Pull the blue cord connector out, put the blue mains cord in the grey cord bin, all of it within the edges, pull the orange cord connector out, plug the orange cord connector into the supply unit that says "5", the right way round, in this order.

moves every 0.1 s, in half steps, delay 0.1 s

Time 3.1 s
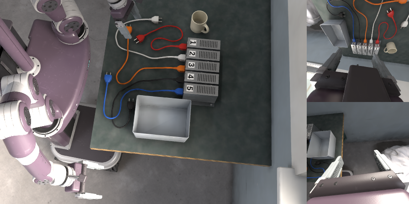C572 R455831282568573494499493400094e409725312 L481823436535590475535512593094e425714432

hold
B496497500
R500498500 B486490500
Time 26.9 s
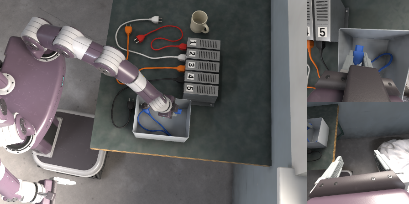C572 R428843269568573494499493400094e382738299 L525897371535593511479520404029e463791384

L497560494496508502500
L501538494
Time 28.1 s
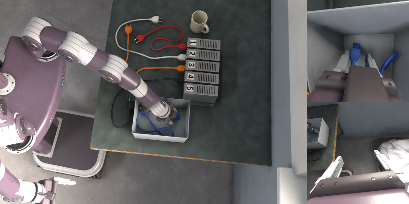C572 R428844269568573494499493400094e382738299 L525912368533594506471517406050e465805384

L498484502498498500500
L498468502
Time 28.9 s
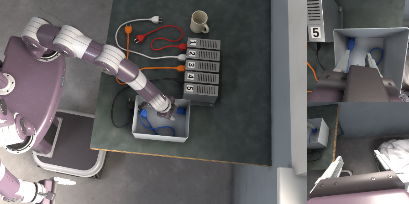C572 R428844269568573494499493400094e382738299 L525892368534594504475514404050e463786385

L497428538496494502500
L497448558
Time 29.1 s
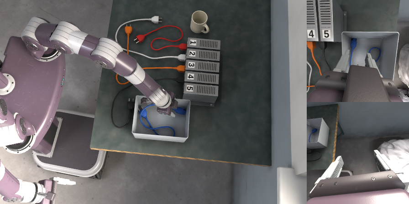C572 R428844269568573494499493400094e382738299 L524882370534594503476512404050e461777388

L497468576496496502500
L496482590496494502500
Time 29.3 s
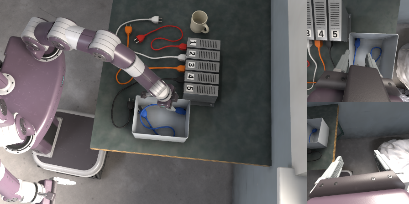C572 R428844269568573494499493400094e382738299 L524876376534594503478511403050e460771392

L495494600498496500500
L494498606498496500500
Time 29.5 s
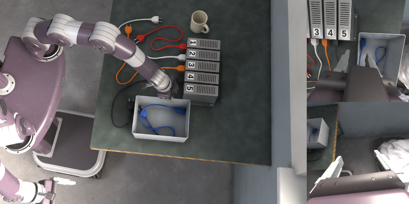C572 R428844269568573494499493400094e382738299 L524874386534594502480509403050e461768398

L494498606496496500500
L495498604496496500500
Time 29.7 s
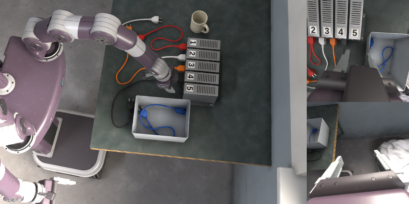C572 R428843269568573494499493400094e382738299 L524874397534594501481508402050e461766405

L497500602498496500500
L497508594498494500500
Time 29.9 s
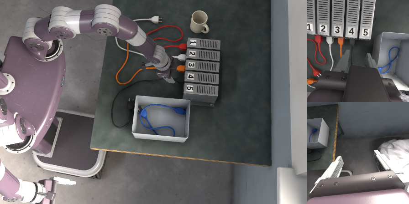C572 R428843269568573494499493400094e382738299 L523874408534594500482506402050e462765412

L503516583496494500500
L506528563496496500500
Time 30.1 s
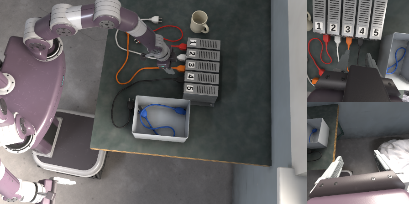C572 R428843270568573494499493400094e382738299 L523875419534594499485505401050e462765419

L510540543496496500500
L514546527496494500500
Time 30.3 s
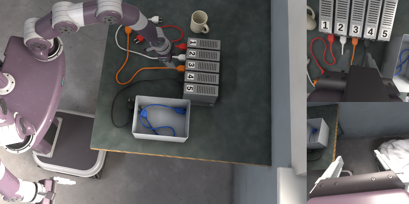C572 R428843270568573494499493400094e382738299 L524878426534594498486503401050e463768424

L513544511
L510536501498496498500
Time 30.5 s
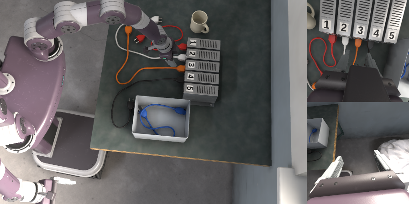C572 R428843270568573494499493400094e382738299 L526884429534594497488501401050e465774426

L506524497
L504512498
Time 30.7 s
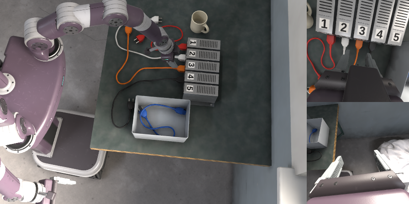C572 R428843270568573494499493400094e382738299 L527888430534594497490500401050e467778427

L500504500498500500500
L500498500
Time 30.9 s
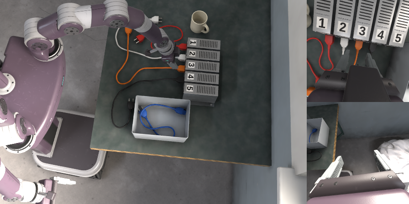C572 R428843270568573494499493400094e382738299 L528890429534594497490500400050e467780427

hold
hold
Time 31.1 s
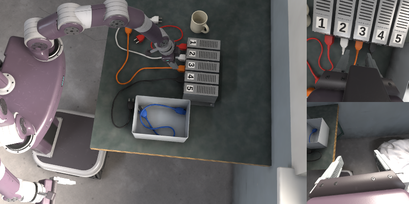C572 R428843270568573494499493400094e382738299 L528890429534594496490499400050e467780427

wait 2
L498498498
hold
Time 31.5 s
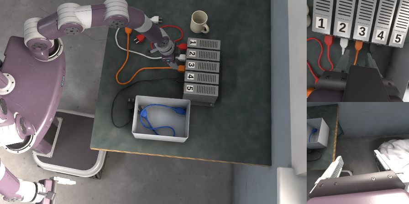C572 R428843270568573494499493400094e382738299 L528890429534594496490499400050e467780427

L498498498
hold
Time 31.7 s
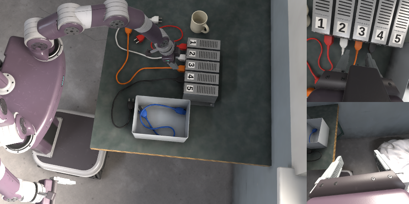C572 R428843270568573494499493400094e382738299 L528890429534594496490499400050e467780427

hold
L502508500
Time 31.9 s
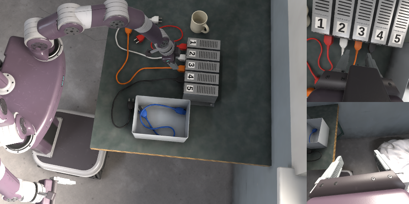C572 R428843270568573494499493400094e382738299 L528890429534594496490499400050e467780426

L506520499500500500497
L512536499
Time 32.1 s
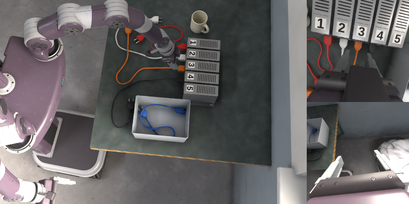C572 R428843270568573494499493400094e382738299 L529891429534594496490499400050e468781426

L518550498500500498500
L518554498
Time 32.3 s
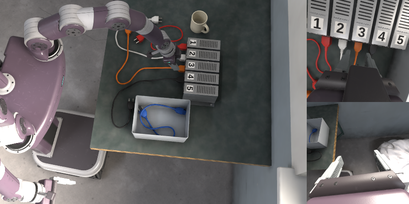C572 R428843270568573494499493400094e382738299 L530895429534594496490499400047e469785426

L516548497
L514540497
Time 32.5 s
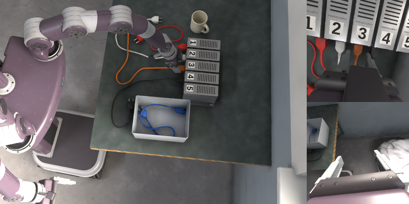C572 R428843270568573494499493400094e382738299 L532901428534594496490499400047e471792426

L512532499
L508520499
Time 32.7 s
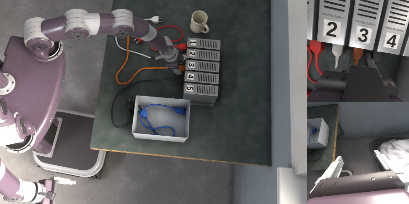C572 R428843270568573494499493400094e382738299 L534906428534594496490499400047e471797426

L504512498
L502504500
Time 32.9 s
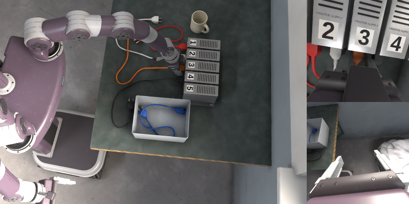C572 R428843270568573494499493400094e382738299 L535909428534594496490499400047e472801426

hold
hold
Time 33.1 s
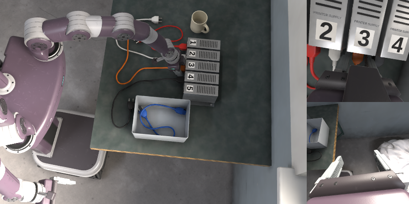C572 R428843270568573494499493400094e382738299 L536910428535594496490499400047e472802426

L498498500500498500460
L498498500500498500460
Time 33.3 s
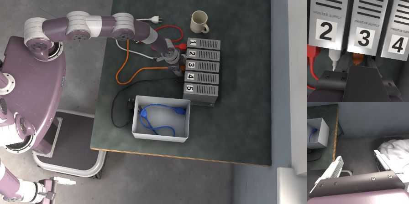C572 R428843270568573494499493400094e382738299 L536910428535594496490500400047e472802426

L498498500500500500470
hold
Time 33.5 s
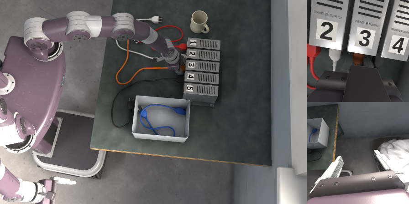C572 R428843270568573494499493400094e382738299 L536910428535594496491500400029e472802426

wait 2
L494498499
L490498499
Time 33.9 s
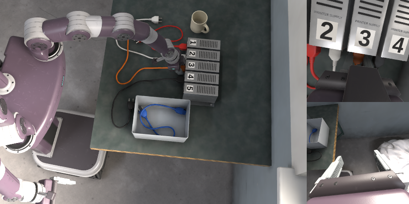C572 R428843270568573494499493400094e382738299 L536910428535594496491500400029e472802426

L484498501
Re500500502 L474498500e504484502
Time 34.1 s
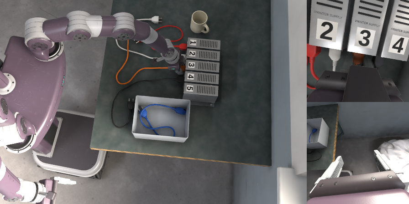C572 R428843270568573494499493400094e382738299 L536910428535594497491500400029e472801426

L464498501
L454496502
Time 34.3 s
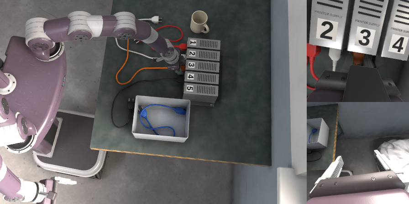C572 R429844270568573494499493400094e382738300 L535910428536593497491500400029e472800426

L450486501
L456474498
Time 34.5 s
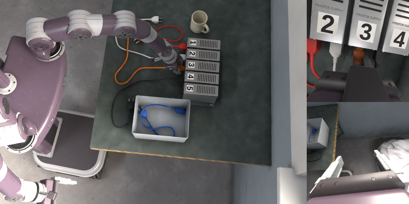C572 R428844270568573494499493400094e381738300 L532909428535593497491500400029e472798426

L478458496
L489452491
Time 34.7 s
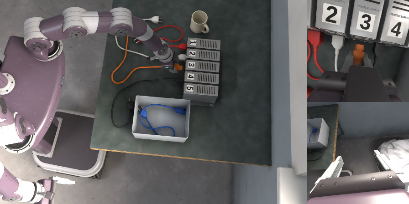C572 R427843270568573494499493400094e381738300 L527905428535594497491500400029e470794426

L494452479
L493458465
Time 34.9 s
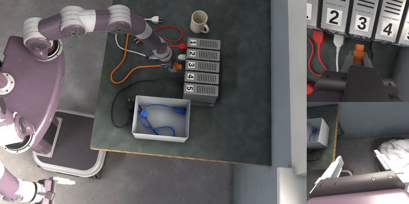C572 R428843270568573494499493400094e382738300 L527900427535594497491500400029e470789426

L491470447
L488484431
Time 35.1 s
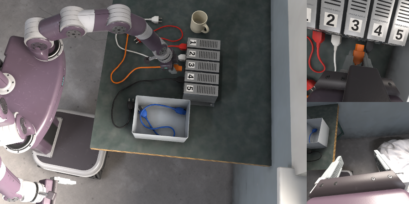C572 R428843270568573494499493400094e382738300 L527896422535594497491500400029e469784423

L489494423
L493502423
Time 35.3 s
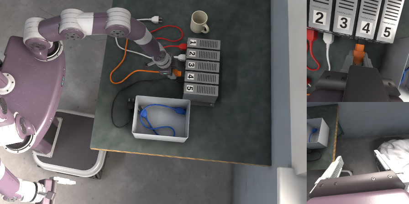C572 R428843270568573494499493400094e382738300 L525895414535594497491500400029e470782418

L496512435
L498522452
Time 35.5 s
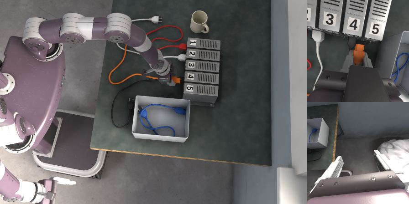C572 R428843269568573494499493400094e382738300 L524896406535594496491499400029e470781412

L501534468
L502544480
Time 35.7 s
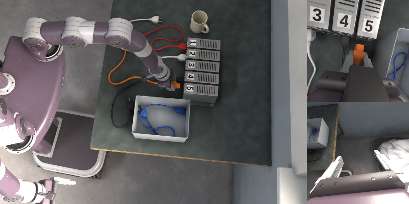C572 R428843269568573494499493400094e382738300 L524899402535594496491499400029e471783409

L503544488e501550488
L505538494e501546492
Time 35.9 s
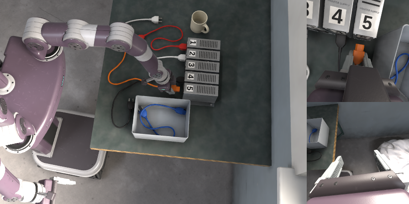C572 R428843269568573494499493400094e382738300 L524905400535594495490499400029e472788407

L508522497e497534494
L508510499e496522496
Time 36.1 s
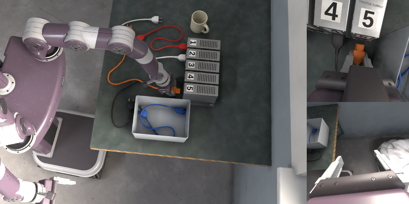C572 R428843269568573494499493400094e382738300 L525909399535594495490498400029e472793407

L506504499e496514496
L504498500e497508494
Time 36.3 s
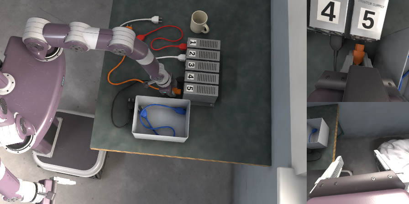C572 R428843269568573494499493400094e382738300 L526910399535594495490498401029e472795407

L502498500e500504498
Le500500496
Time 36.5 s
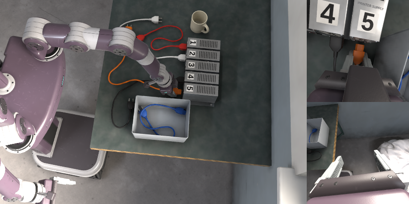C572 R428844269568573494499493400094e382738300 L527910399535594495490498400029e472795407

hold
hold
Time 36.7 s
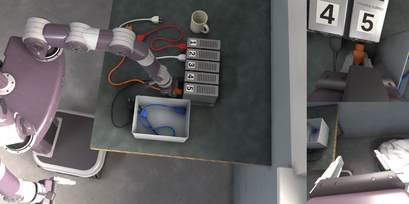C572 R428843269568573494499493400094e382738300 L527910399534594496490499400029e472796406

L502496502
L508496503502498498500
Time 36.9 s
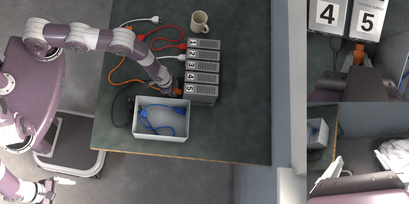C572 R428843269568573494499493400094e382738300 L527910399534594496490499400029e472796406

L510498501
L510498499
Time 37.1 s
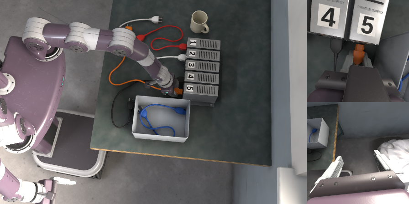C572 R428843269568573494499493400094e382738300 L528910399535594497491500400029e472796406

L512498499
L518496500
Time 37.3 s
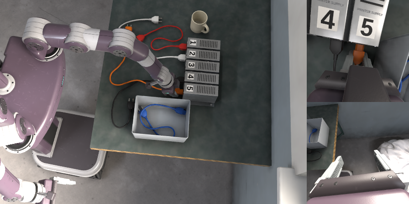C572 R428843269568573494499493400094e382738300 L529910399535594497491500400029e472797406

L526498498
L528500499
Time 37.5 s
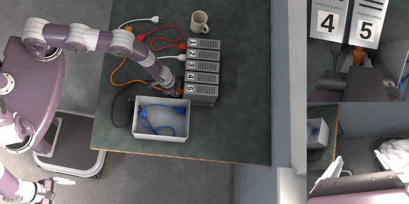C572 R427843269568573494499493400094e382738300 L530909399534594497491500400029e473798406

L534498499
L538498497
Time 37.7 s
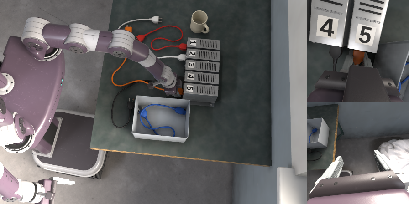C572 R427843270568573494499493400094e382738300 L532909399534594497491500400029e473799406

L536498497
hold
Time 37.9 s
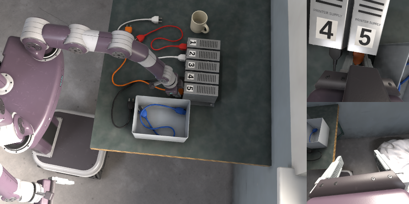C572 R426843270568573494499493400094e382738300 L533910399533595497491500400029e473801406

hold
L526496498
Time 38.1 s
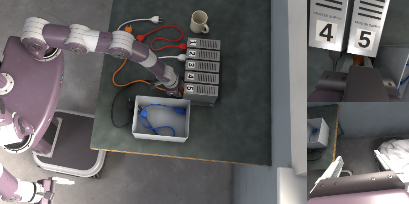C572 R427843270568573494499493400094e382738300 L533910398533594497491500400029e473801406

L524496498
L516496499
L504496500
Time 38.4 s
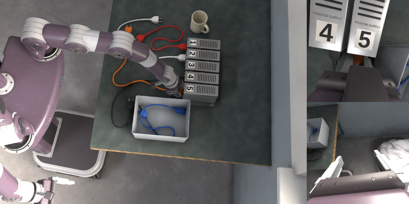C572 R427843270568573494499493400094e382738300 L533910398533594497491500400029e473801406

L496496500
L490496501
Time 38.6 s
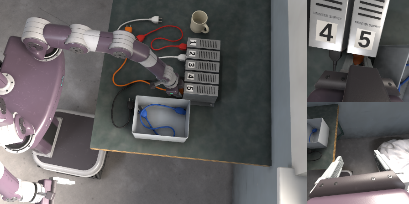C572 R428843270568573494499493400094e382738300 L533910398534594497491500400029e473800406

L488496501
hold
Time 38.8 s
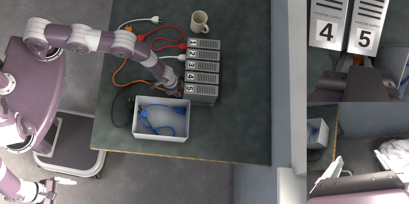C572 R429844270568573494499493400094e382738300 L533910398534594497491500400029e473799406

hold
hold
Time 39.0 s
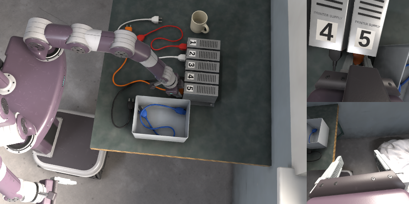C572 R428844270568573494499493400094e382738300 L533910398535594497491500400029e473799406

L494496499
L498498500500500500521
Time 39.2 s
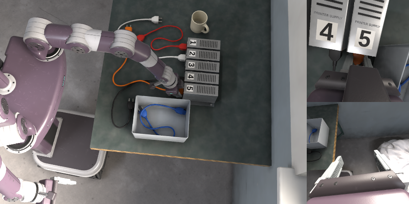C572 R428843270568573494499493400094e382738300 L533910398535594497491500400029e473799406

hold
hold
